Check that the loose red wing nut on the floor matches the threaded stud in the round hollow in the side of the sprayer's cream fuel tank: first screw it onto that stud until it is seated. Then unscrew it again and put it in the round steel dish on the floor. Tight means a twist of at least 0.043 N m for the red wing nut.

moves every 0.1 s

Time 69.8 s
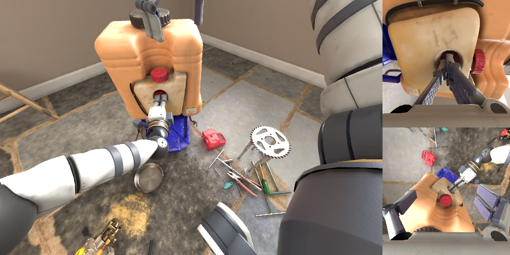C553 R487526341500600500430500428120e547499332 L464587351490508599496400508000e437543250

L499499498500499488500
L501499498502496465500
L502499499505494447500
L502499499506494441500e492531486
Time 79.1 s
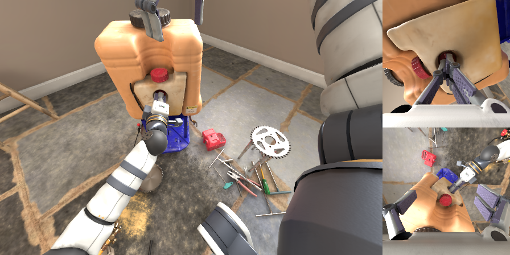C553 R487526341500600500430500428120e547499332 L464583351489515598467593482000e443577233

L498500500506492447500
L498500502504495466500
L500500504502498491500
L501499503499502521500
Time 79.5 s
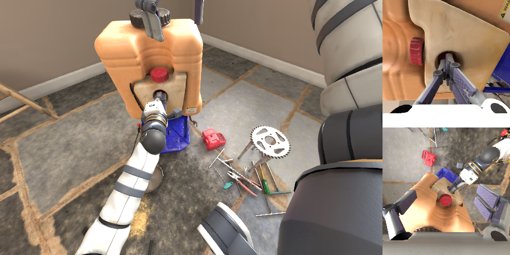C553 R487526341500600500430500428120e547499332 L463583352489515598516598487000e451581230

L502500503496506544500
L503500502494508556500e475480512
L503501502494509559500
L503501502494509559500
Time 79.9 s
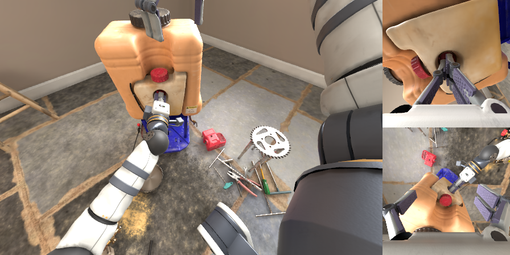C553 R487526341500600500430500428120e547499332 L464583351488514598451585482000e442575234

L502502502493509558500e480472514
L501503503493509558500
L500503503493509559500
L499503502493508559500e490470515
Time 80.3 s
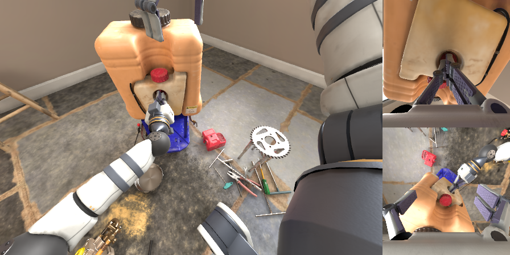C553 R487526341500600500430500428120e547499332 L465584351489513599403522486000e435564239

L498503503493508559500
L498503503493508559500
L497503503493508559500
L497502503493508558500e503470514
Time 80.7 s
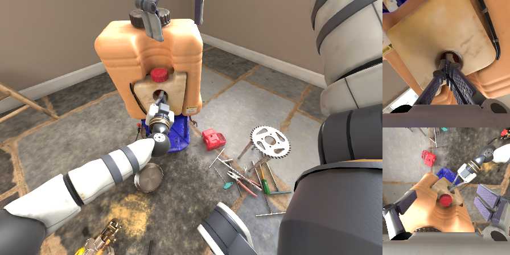C553 R487526341500600500430500428120e547499332 L465585351489513599417444498000e433552245

L496501503494508559500
L495501503494508559500
L494500503494507555500
L495499502496504537500
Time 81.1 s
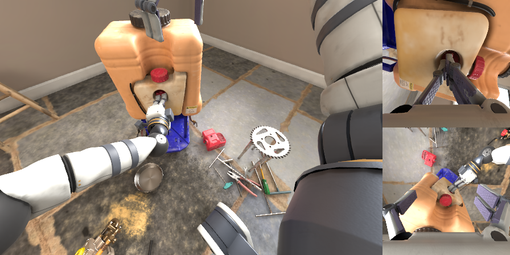C553 R487526341500600500430500428120e547499332 L464586352490513599482402511000e436541250

hold
hold
hold
L498498500499500502500e497500499
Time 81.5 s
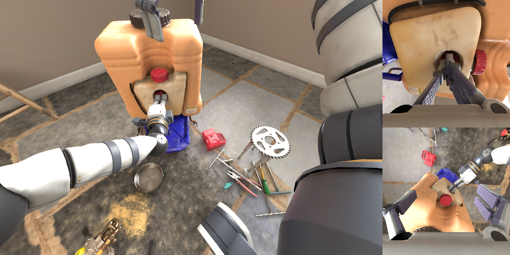C553 R487526341500600500430500428120e547499332 L464586351490514599494401513000e437539251

L498498499499499498500
L499499498501496479500
L501500498504494458500
L502499499506492446500
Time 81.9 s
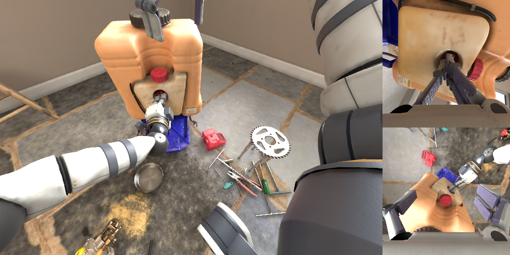C553 R487526341500600500430500428120e547499332 L464586351489515598457410509000e435542249

L502498499506491444500e492532486
L501498499506491444500
L501498500507491443500
L501498500507491443500
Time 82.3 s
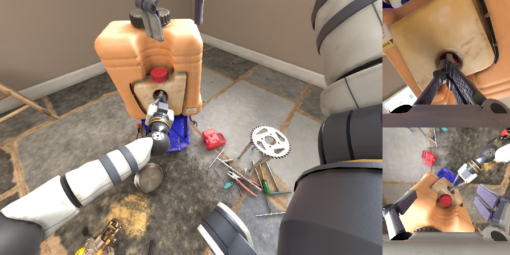C553 R487526341500600500430500428120e547499332 L465585351488515598405469494000e433554243

L500498500507492444500e505532485
L500497500507492444500
L499497500506491444500e511531485
L499497500506491444500
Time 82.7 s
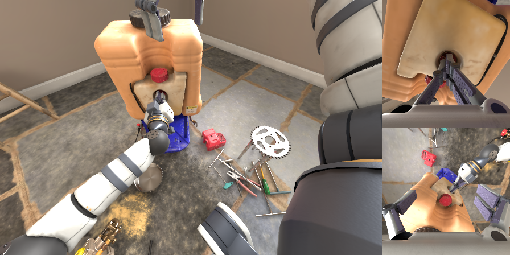C553 R487526341500600500430500428120e547499332 L465584351489516598414547482000e435566238

L498498500506491444500
L498499501507491444500e522526487
L498499501507491444500
L497500500507491444500
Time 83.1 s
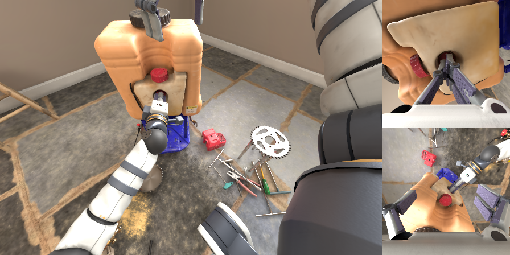C553 R487526341500600500430500428120e547499332 L464583351489516598477596482000e443576233

L498499500506492447500e528519490
L498500502504494466500
L500500504501498490500
L501500503498503521500
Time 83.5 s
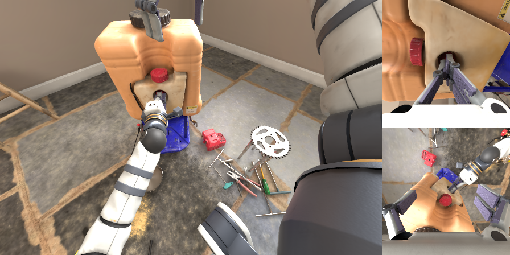C553 R487526341500600500430500428120e547499332 L463583352489516598514598485000e451581231

L502500503496507544500
L503500503495509556500e476480511
L503501502494510558500
L503501502494510559500
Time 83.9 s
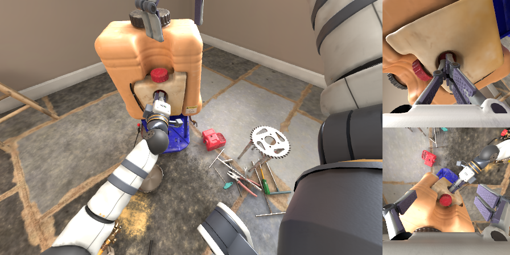C553 R487526341500600500430500428120e547499332 L464584352488515598442579481000e442575234

L502502502494510558500
L501503503493510558500e484472515
L500503503493509558500
L499503502493509559500
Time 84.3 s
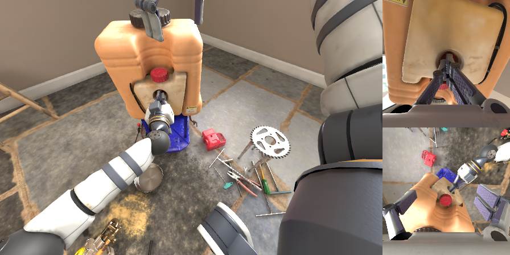C553 R487526341500600500430500428120e547499332 L465584351488514598402512487000e435564239

L499503503493509559500
L498503503493509559500e497468515
L497502503493509559500
L497502503494509559500
